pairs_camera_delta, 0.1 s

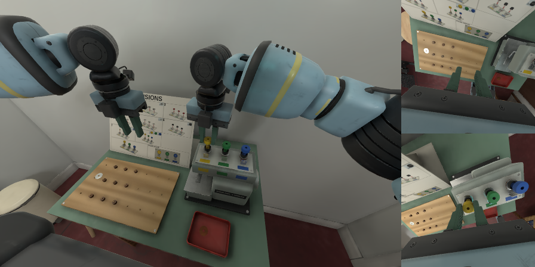R 23 17 412, 0 75 66, 93 24 -27, 25. L -197 -6 392, 0 75 66, 97 15 -17, 31. Base. Head 13 41. Camera 504, 0 -75 -66

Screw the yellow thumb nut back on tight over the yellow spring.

R: position x=+1 y=+1 z=+1 rotation rx=+0.0 ry=+19.8 rz=+17.5 grip=-6 | L: position x=+0 y=-1 z=+0 | base forward=+0 left=+0 turn_left=+0.0 | head pan=-0.1 tilt=+0.0
